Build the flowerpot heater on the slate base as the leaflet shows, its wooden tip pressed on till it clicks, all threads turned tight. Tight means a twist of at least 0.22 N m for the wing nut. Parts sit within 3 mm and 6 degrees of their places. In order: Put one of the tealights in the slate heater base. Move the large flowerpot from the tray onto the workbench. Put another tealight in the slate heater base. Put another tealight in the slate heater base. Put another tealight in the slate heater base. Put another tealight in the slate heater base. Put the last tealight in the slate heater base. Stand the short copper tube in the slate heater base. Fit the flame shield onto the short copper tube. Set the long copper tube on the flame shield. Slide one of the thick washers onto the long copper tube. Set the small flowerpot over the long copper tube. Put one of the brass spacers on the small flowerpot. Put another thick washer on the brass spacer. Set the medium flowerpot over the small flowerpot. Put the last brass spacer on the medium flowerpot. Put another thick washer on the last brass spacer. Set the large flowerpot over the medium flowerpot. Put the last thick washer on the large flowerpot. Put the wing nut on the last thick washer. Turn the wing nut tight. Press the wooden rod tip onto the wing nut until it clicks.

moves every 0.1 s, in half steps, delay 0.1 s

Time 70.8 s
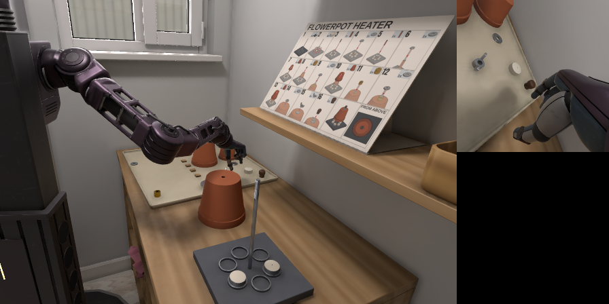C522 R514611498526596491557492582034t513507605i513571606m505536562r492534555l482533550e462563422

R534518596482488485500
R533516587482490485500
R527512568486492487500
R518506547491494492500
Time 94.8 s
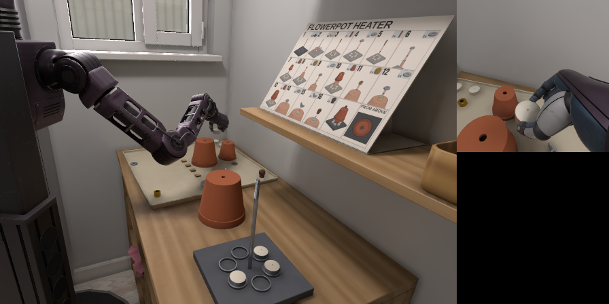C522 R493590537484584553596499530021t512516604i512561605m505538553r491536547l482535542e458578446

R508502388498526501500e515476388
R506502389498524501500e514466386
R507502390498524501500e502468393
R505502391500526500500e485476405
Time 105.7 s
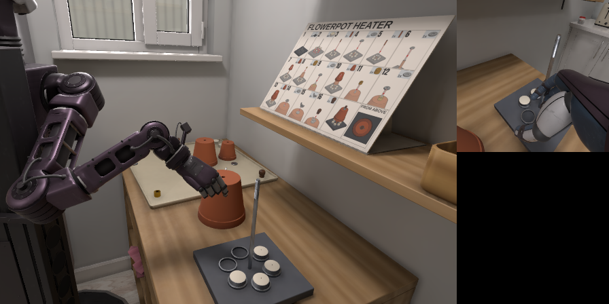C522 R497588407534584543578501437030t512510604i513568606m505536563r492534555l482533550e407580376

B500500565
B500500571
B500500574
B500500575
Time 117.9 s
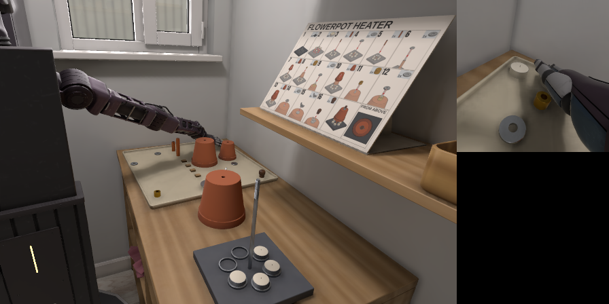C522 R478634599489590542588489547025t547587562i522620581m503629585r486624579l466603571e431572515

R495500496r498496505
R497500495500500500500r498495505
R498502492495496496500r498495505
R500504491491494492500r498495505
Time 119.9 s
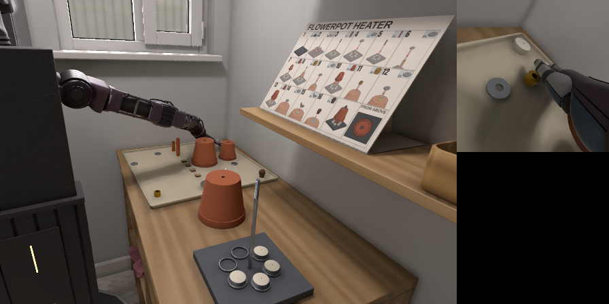C522 R478634587498600507579497561026t547587562i522620581m504631583r485619584l466603571e441568508

R487488477490510515500m499495506
R488488479490508515500m499495506
R490488483491506512500
R490488487493506508500m500501498
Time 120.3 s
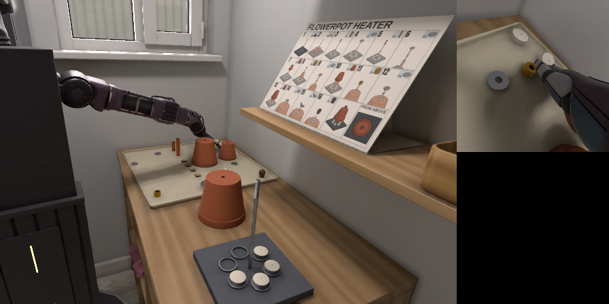C522 R476632583489599500583509556024t547587562i522620581m503626589r485621582l466603571e444564507

Rm501503497
hold
R498498497
Rm500500499
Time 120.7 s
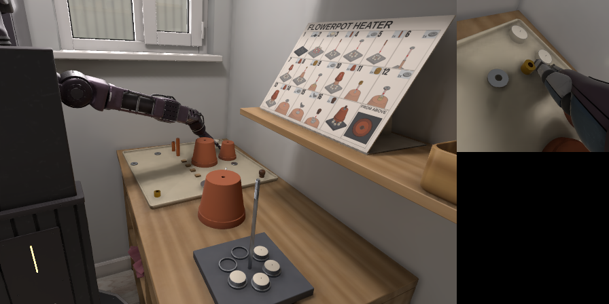C522 R475631582486599498583513554025t547587562i522620581m504629586r485621582l466603571e445563507

hold
R497496499m500500499
R502490503501498497500
R510482510504494491500
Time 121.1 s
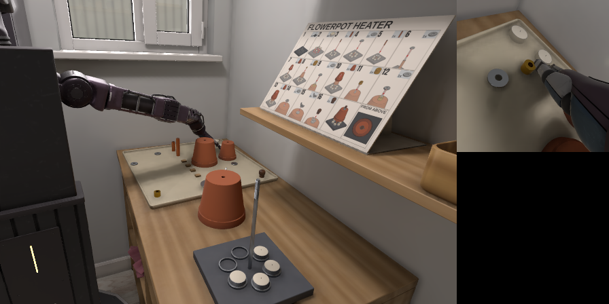C522 R475631582486599498583513554025t547587562i522620581m504629585r485621582l466603571e445563507

R520468523509490483500
R528456533512488477500
R532450537513486474500
R533450539513484474500
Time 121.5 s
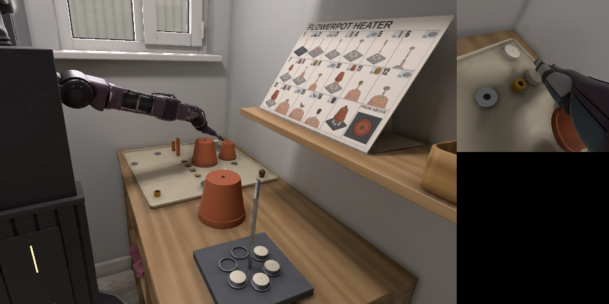C522 R480624588499600504580499560025t547587562i522620581m504629585r485621582l466603571e444561508

R527458531512488477500
R519470521509492483500
R510482510506494490500
R502492503
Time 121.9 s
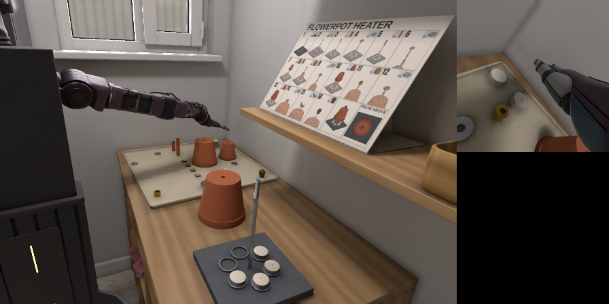C522 R486616594512599511573484566025t547587562i522620581m504629585r485621582l466603571e442561511

hold
hold
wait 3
R495498496
hold
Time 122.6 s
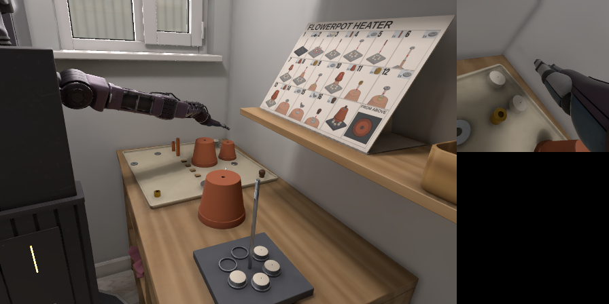C522 R487616595513598512573482566025t547587562i522620581m504629585r485621582l466603571e442561511

hold
hold
hold
Re496512500
R496496498e493520499
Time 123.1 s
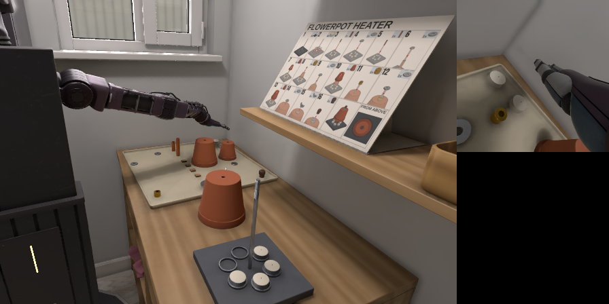C522 R486616595513598512573482566025t547587562i522620581m504629585r485621582l466603571e442561511

Re488524500
Re487526501
Re486526503
Re484524504
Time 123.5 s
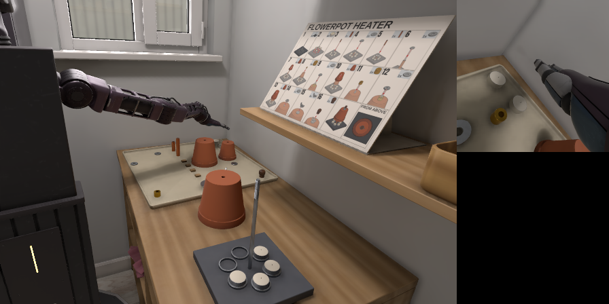C522 R486616595512598512573483566025t547587562i522620581m504629585r485621582l466603571e441565510

R499496498e481522506
Re478520510
hold
hold
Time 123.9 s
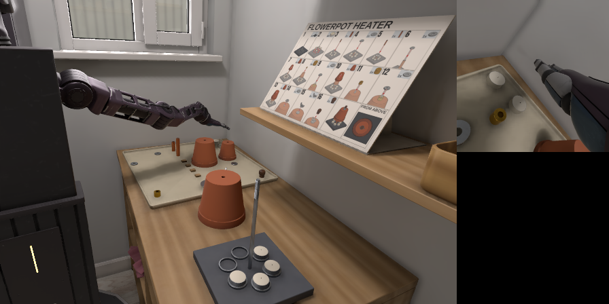C522 R486616595512599512573483567025t547587562i522620581m504629585r485621582l466603571e437570511

hold
Re495506503
hold
Re500510500
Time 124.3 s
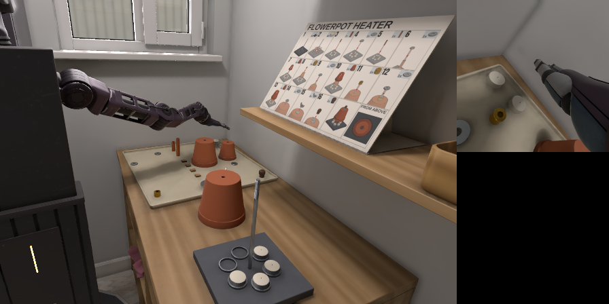C522 R486616594512598512573483566025t547587562i522620581m504629585r485621582l466603571e436571511

hold
Re503514498
R498496497e505518497
Re507522496
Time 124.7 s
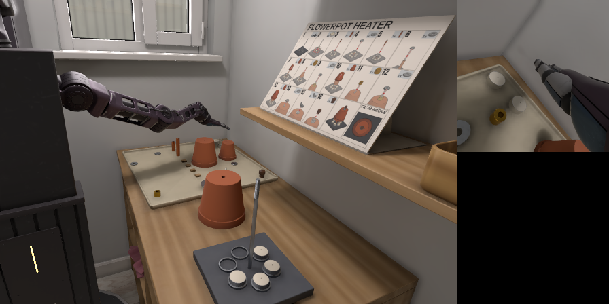C522 R486616595512598512573483566025t547587562i522620581m504629585r485621582l466603571e437573511

Re508522498
Re508524498
Re508524498
Re507526501
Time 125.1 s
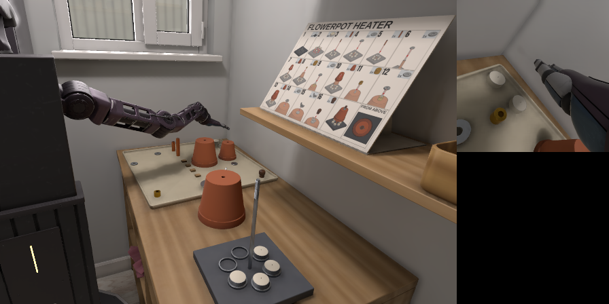C522 R486616594513598512573483566025t547587562i522620581m504629585r485621582l466603571e439578510

Re507528501
Re505528502
Re506526503
Re506526503
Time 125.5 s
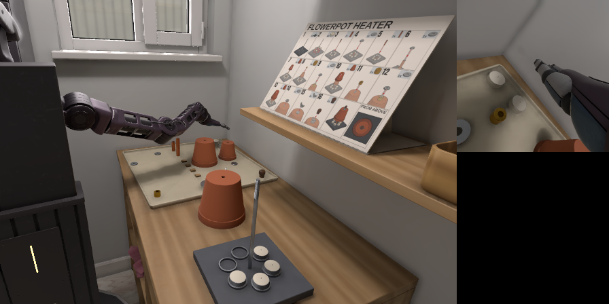C522 R486616594512598512573483566025t547587562i522620581m504629585r485621582l466603571e440584510

Re506526503
Re505524504
R496498498e505524504
Re503522505
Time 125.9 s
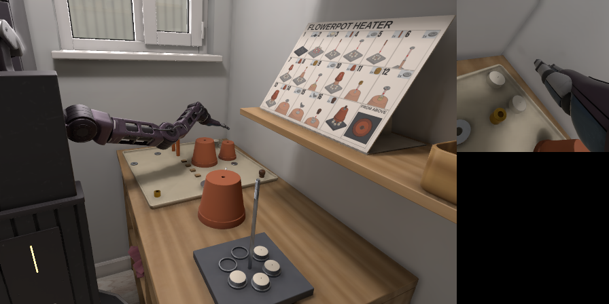C522 R486616594512598512573483566025t547587562i522620581m504629585r485621582l466603571e442590510

Re503522505
Re503520505
Re503518505
Re501516506
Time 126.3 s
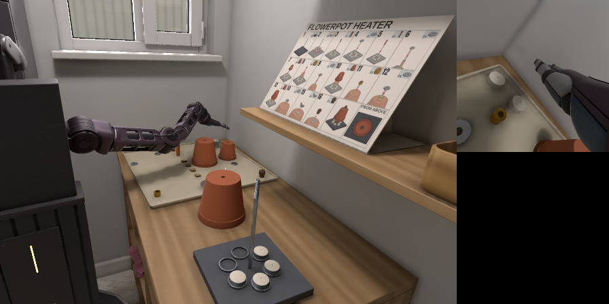C522 R486616594512598512573483566025t547587562i522620581m504629585r485621582l466603571e443595511

Re500514504
R498500497e500512504
Re499510503
R499500498e499508503
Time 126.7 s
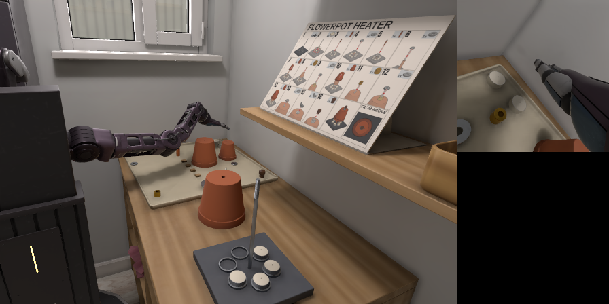C522 R486615594512598512573483567025t547587562i522620581m504629585r485621582l466603571e443598512

R499502498
hold
Re498504501
hold
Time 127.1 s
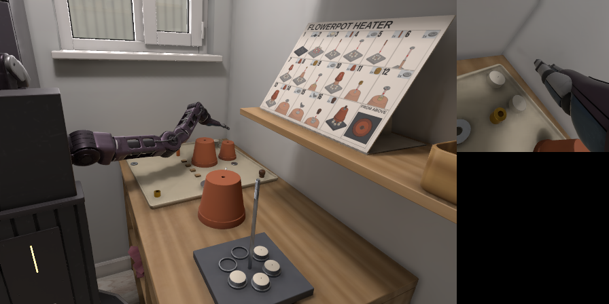C522 R486616594512598512573483567025t547587562i522620581m504629585r485621582l466603571e443599513

hold
hold
hold
Rm500498503r501498503
Rm500496505r502496504
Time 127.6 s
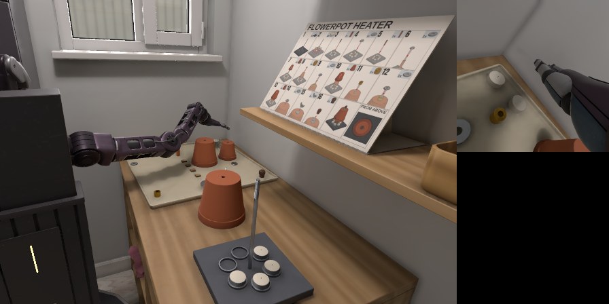C522 R486616594512598512573483567025t547587562i522620581m504629585r485621582l466603571e443599513

Rm499496505r502496504
Rm499495504r501496504
Rm500495504r501496504
Rm500495504r501495504
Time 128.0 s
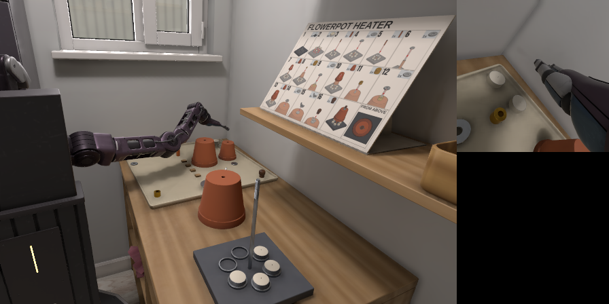C522 R486616594512598512573483567022t547587562i522620581m503624591r487617587l466603571e443599513

Rm500495504r500495504
Rm500495504r500495504
Rm500495504r500495504
Rm500495504r501495503
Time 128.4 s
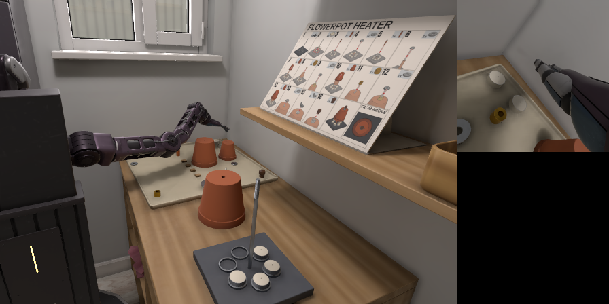C522 R486616594512598512573483567019t547587562i522620581m503617596r488611592l466603571e443599513

Rm500495503r501495503
Rm500496503r500495503
Rm500497502r500495503
R494504506502498499500m500498501
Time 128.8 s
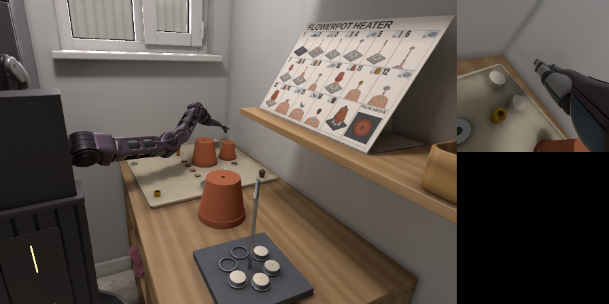C522 R486616594512598512573483567016t547587562i522620581m503611600r488604596l466603571e443599513

R487514517505494502500m500499500
R479528532510488501500m500499500r500499500
R474540547515482503500m500499500
R471544551516478505500m500498501r500499500
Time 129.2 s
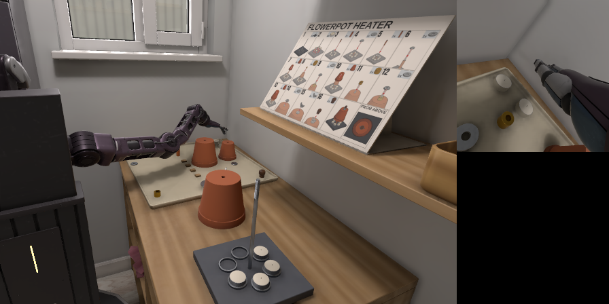C522 R484619598511598516570481569015t547587562i522620581m503609601r488601598l466603571e442601514

R473544550515480503500m500498501
R481538539513486502500
R491532524507492501500m500499500
R498530513m500499500
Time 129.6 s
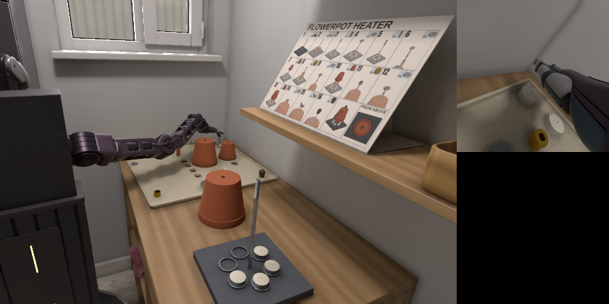C522 R479628609506596527560475576014t547587562i522620581m503607602r488600598l466603571e437604518

R502528508m500499500
R502526503m500498500
R500520500
R498516497500500500500m500496502r500499501
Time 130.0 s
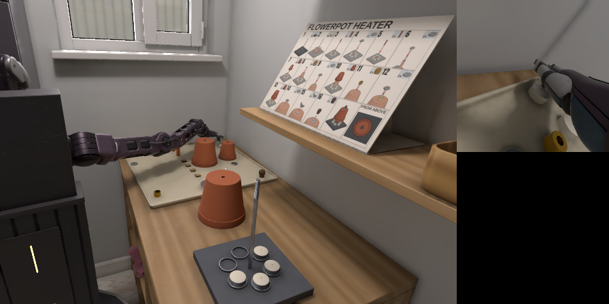C522 R479634612505596529559474576014t547587562i522620581m503607601r488600598l466603571e433602521

R498512497m500496502r501498501
R492508493498498504500r502496502
R480504486494494506500r503495502
R472500479493492508500
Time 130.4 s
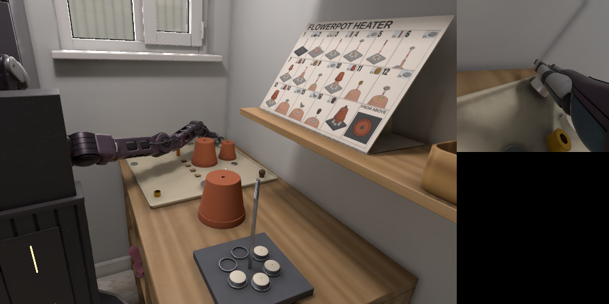C522 R479635611505595530559473576016t547587562i522620581m503612598r488599599l466603571e434603520

R468500477492490509500r502499500
R468500477492490509500m500495503r500502499
R470500476492490509500m500495503r499505498
R470500476492490509500r497505498
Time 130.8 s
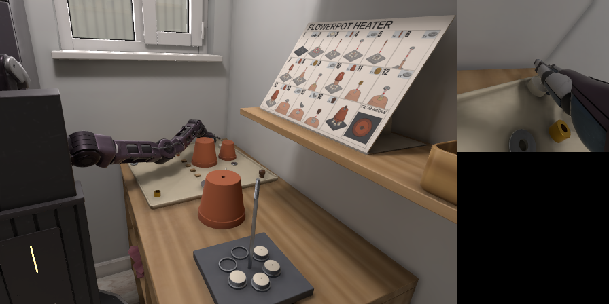C522 R474634608500596527555478580017t547587562i522620581m503613598r490597600l466603571e438609515

R470498476492490509500r497505498
R468498477492490509500r499500500
R470498476492490509500r501498501
R471498477492490509500
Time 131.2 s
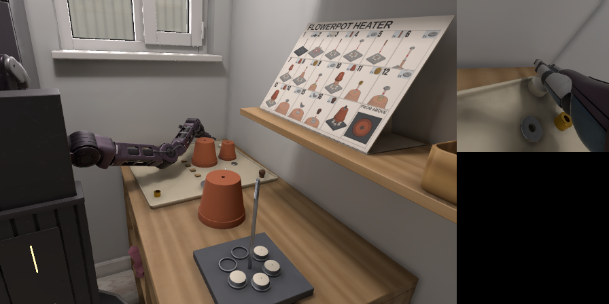C522 R469633603493597523551484584017t547587562i522620581m503614597r487603598l466603571e440612511

R471500477492490509500m500495503
R471500477492490509500
R471498477492490509500r500499500e509500488
R472498479492490509500e511496487
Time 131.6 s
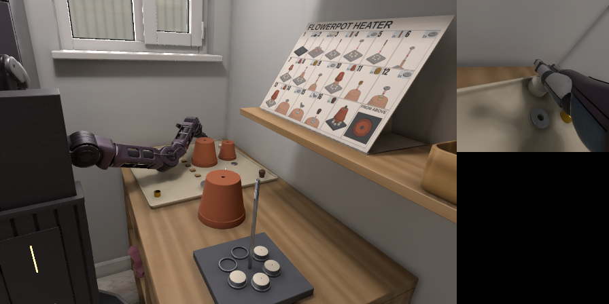C522 R463632599486597519546490588018t547587562i522620581m503615597r488600599l466603571e442614509

R474498478492492509500e513496486
R478500482492494507500e510496490
Rm500495503
R496498498497498502500
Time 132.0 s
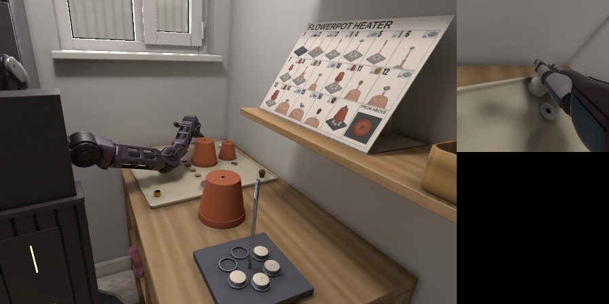C522 R459631595481597514542495591018t547587562i522620581m503615596r488599599l466603571e444613506

R500488504e509472504
R502476508498502501500e513460502
R504468507502506496500
R504464507507510492500
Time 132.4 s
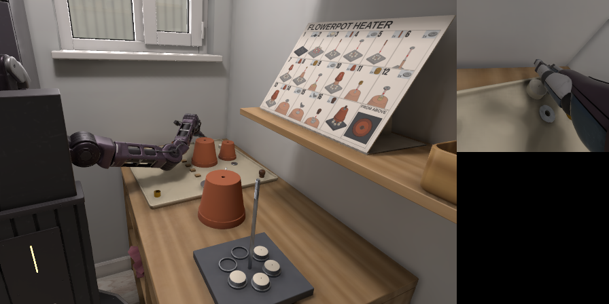C522 R459629596480597513542496591016t547587562i522620581m503611599r488599599l466603571e446609506

R502460508507514489500
R502462508507514489500
R502470503506510490500
R501482502505506493500
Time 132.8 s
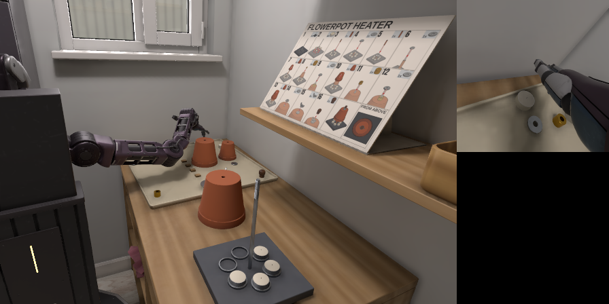C522 R460621598488597519549489586016t547587562i522620581m503610599r488599599l466603571e446606507

hold
hold
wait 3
R500500500
hold
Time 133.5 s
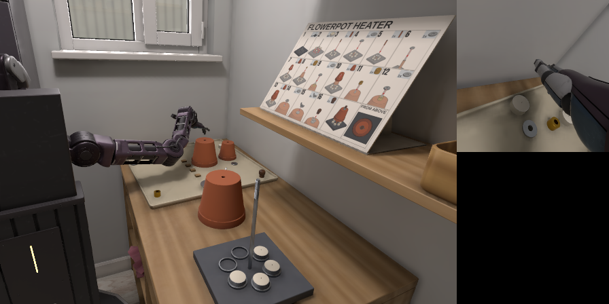C522 R461619599492597522551485585016t547587562i522620581m503610599r488599599l466603571e447605507

hold
hold
R497494499
R497484499e500484500
R499468498e500468500
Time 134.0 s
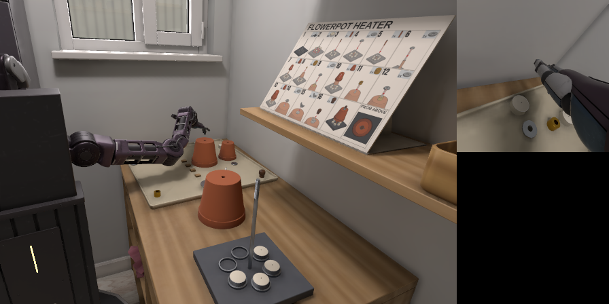C522 R461619599492597522551485585016t547587562i522620581m503610599r488599599l466603571e447605507

R498454497e500456500
R498446497e501450502
R497448499e501450502
R497454499e499454503
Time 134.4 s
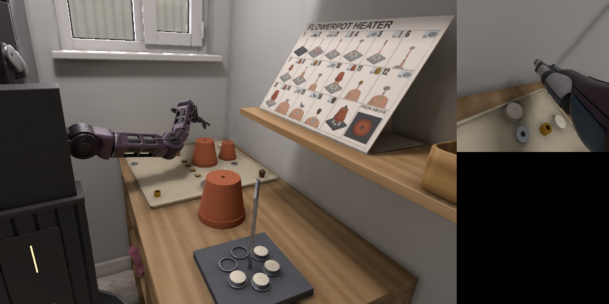C522 R461610599492597522551485585016t547587562i522620581m503610599r488599599l466603571e447597507

R499454498e498454501
R499452498e500454500
R499456498e500456500
R497460499e500458500
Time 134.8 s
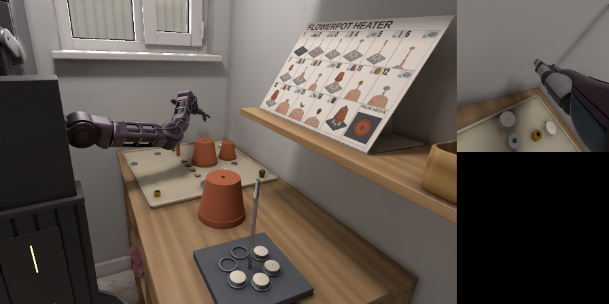C522 R461600599492597522551485585016t547587562i522620581m503610599r488599599l466603571e447587507

R497464499e498462501
R499476498e497472499
hold
hold
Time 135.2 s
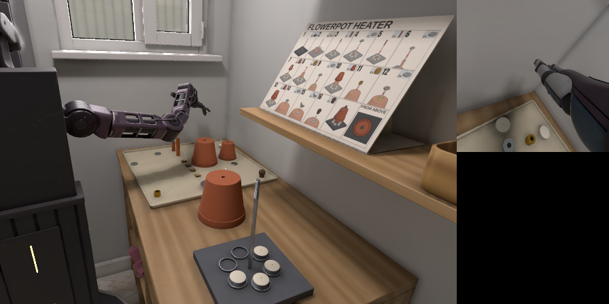C522 R461593599492597522551485585016t547587562i522620581m503610599r488599599l466603571e447579507

hold
hold
R496496498
Ri500499502
